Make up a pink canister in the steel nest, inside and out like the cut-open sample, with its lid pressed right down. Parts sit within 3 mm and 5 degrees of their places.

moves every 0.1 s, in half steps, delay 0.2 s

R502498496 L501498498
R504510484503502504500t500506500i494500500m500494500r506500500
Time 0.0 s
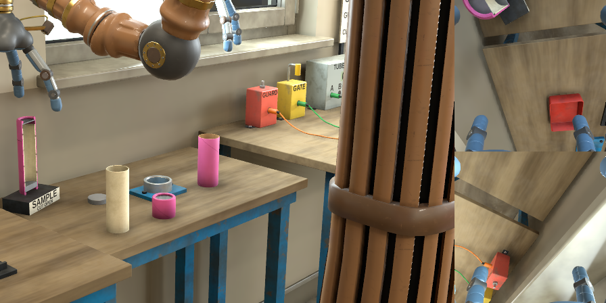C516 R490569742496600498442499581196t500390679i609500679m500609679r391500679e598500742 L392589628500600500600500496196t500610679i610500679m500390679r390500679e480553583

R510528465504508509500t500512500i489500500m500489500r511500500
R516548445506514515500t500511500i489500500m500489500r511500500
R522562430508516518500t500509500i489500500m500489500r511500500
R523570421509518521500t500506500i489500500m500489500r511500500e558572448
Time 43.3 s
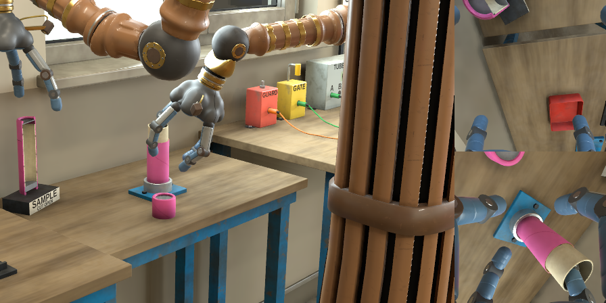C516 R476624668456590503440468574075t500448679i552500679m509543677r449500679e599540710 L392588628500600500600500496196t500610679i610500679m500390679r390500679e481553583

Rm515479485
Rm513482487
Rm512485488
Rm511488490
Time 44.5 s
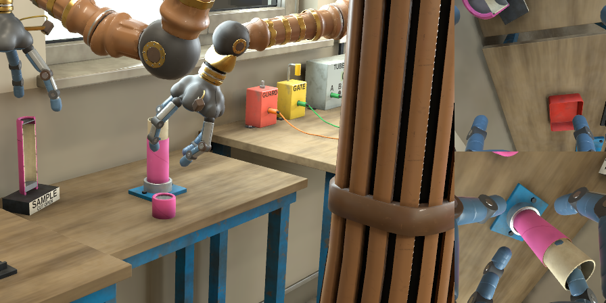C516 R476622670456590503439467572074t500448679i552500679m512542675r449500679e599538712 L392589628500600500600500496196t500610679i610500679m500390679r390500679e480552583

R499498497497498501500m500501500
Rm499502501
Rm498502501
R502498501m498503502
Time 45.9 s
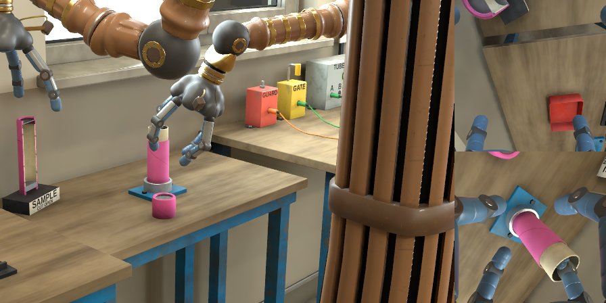C516 R476622670455589501438468572084t500448679i552500679m500552679r449500679e599537713 L392589628500600500600500496196t500610679i610500679m500390679r390500679e480552583

R502436505
R503428495
R502450455e483504498
R502484414e470526472
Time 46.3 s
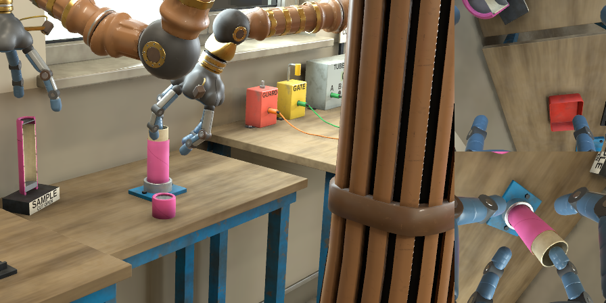C516 R476613671455589501438468572084t500448679i552500679m500552679r449500679e600535715 L392589628500600500600500496196t500610679i610500679m500390679r390500679e480552583

R501524402e470540451
R501556411e478540445
R503578433e485534448
R504588455e489528458
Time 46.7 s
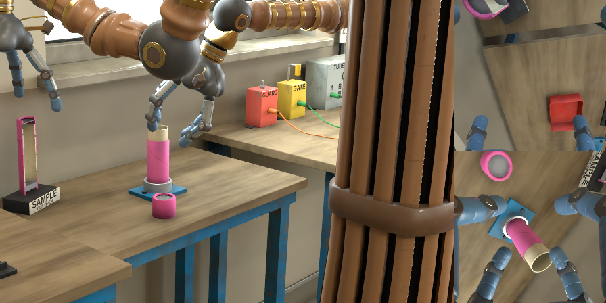C516 R476609657455589501438468572084t500448679i552500679m500552679r449500679e596539710 L392589628500600500600500496196t500610679i610500679m500390679r390500679e480553584

R505578471
R504556480
R503528490
hold
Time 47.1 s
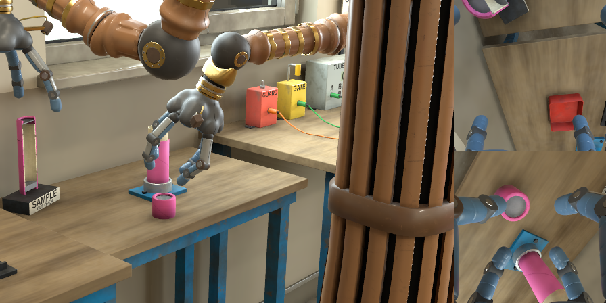C516 R476627645455590501438468572084t500448679i552500679m500552679r449500679e593546700 L392589627500600500600500496196t500610679i610500679m500390679r390500679e480553584

hold
hold
hold
hold
hold
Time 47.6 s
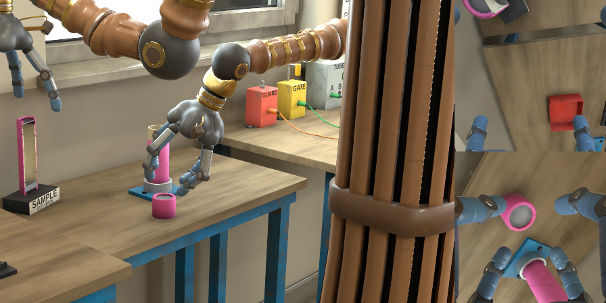C516 R476631644455589501438468572084t500448679i552500679m500552679r449500679e593547699 L392589627500600500600500496196t500610679i610500679m500390679r390500679e480553584

R500500500
hold
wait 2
R496518500t500505500i495500500m500495500r505500500
R491540500
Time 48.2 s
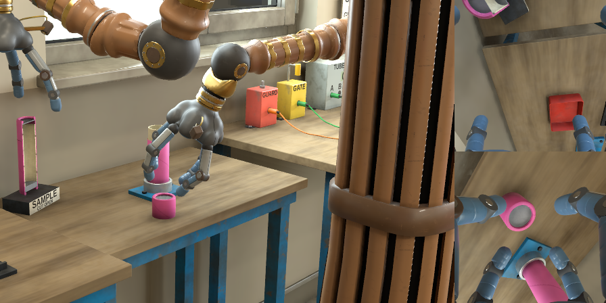C516 R476631644455589501438468572084t500448679i552500679m500552679r449500679e593547699 L392589627500600500600500496196t500610679i610500679m500390679r390500679e480553584

R496552500t500505500m500495500r505500500
R500552500t500505500i495500500m500495500r505500500
R502544501t500505500i495500500m500495500r505500500
R503532499t500505500i495500500m500495500r505500500
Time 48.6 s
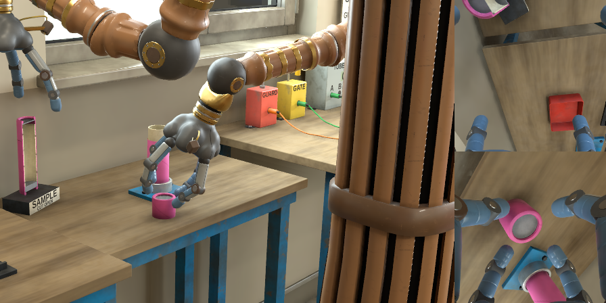C516 R474640644455590501438468572074t500454679i547500679m500547679r453500679e592549696 L392589627500600500600500496196t500610679i610500679m500390679r390500679e480553584

R503516499t500505500i495500500m500495500r505500500
R503504499t500505500i495500500m500495500r505500500
Rt500505500i495500500m500495500r505500500
Rt500505500i495500500m500495500r505500500
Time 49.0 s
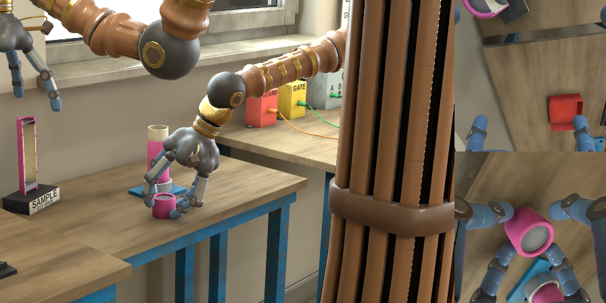C516 R474646644455589501438468572061t500460679i541500679m500541679r459500679e591550693 L392589627500600500600500496196t500610679i610500679m500390679r390500679e480553584

Rt500505500i495500500m500495500r505500500
Rt500501500i495500500m500498500r505500500
Rt500504499i494500498m500494498r506500498
Rt500512494i483500492m500481492r518500492
Rt500520490i472500485m500471485r528500485
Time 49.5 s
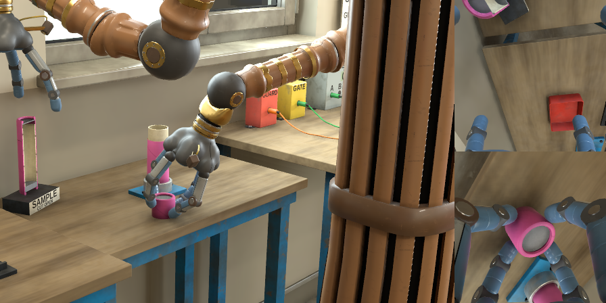C516 R474646644455589501438468572053t500465679i536500679m500537680r464500680e591550693 L392589627500600500600500496196t500610679i610500679m500390679r390500679e480553584

Rt500522488i469500483m500468483r531500482
Rt500521489i471500485m500470484r531500483
Rr530499484
R502494501500502500500
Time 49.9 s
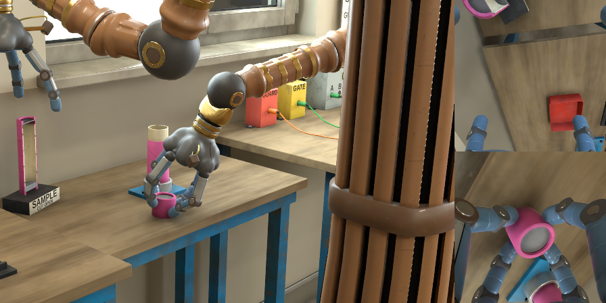C516 R474646644455589501438468572048t500467678i534500678m500534678r466500678e591550693 L392589627500600500600500496196t500610679i610500679m500390679r390500679e480553584

R501474507
R497452514498502499500
R496428520498504499500e498482533
R494412527501504498500
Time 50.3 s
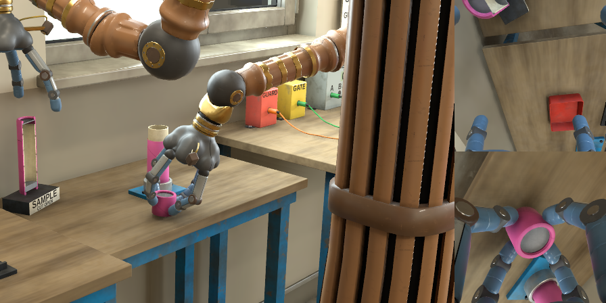C516 R474644645455589501439468572048t500467678i534500677m500534678r466500678e592550694 L392589627500600500600500496196t500610679i610500679m500390679r390500679e480553584

R494406531501504498500
R495406534499506497500
R493408537499508497500
R491410545501508498500e492480527
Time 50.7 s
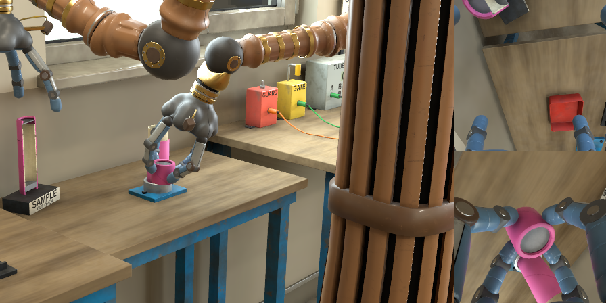C516 R473628650456590502440469574048t500467678i534500677m500534678r466500678e592546701 L392589627500600500600500496196t500610679i610500679m500390679r390500679e480553584

R488418555500512496500e488480525
R488428564500516496500e487484520
R487450573499518493500
R486472579499520493500
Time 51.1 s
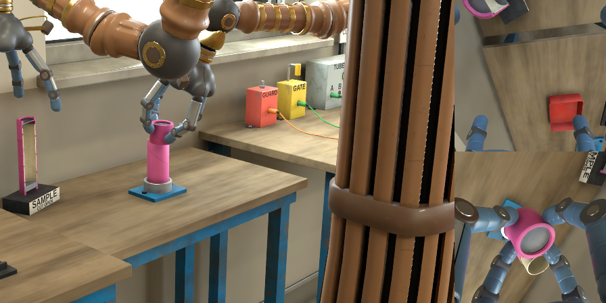C516 R471606661459591505445471578048t500467678i534500677m500534678r466500678e592542707 L392589627500600500600500496196t500610679i610500679m500390679r390500679e480552583

R487490568500518496500
R492502548502512496500i472501486m501471485r531498483
R498504524501506498500
R501500507
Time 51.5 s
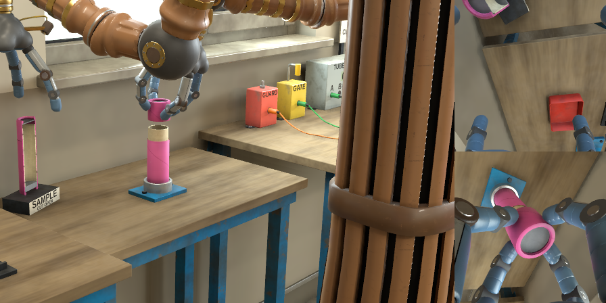C516 R468599677464593509455474585048t500467678i534500677m500534678r466500678e590540709 L392589628500600500600500496196t500610679i610500679m500390679r390500679e480553583

R503500499502502501500
hold
R501498498
hold
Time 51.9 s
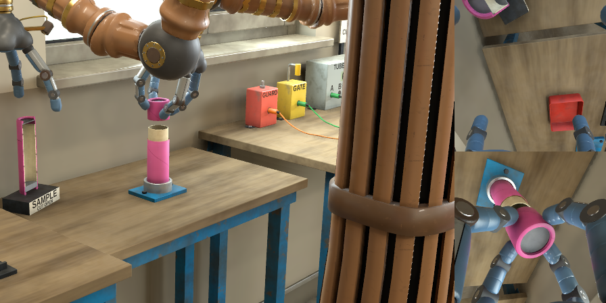C516 R467600681465593511457474587048t500467678i534500677m500534678r466500678e590540709 L392589627500600500600500496196t500610679i610500679m500390679r390500679e480553583

R503500499
R503512499501500503500
R503522499502500505500e507502499
R503522499
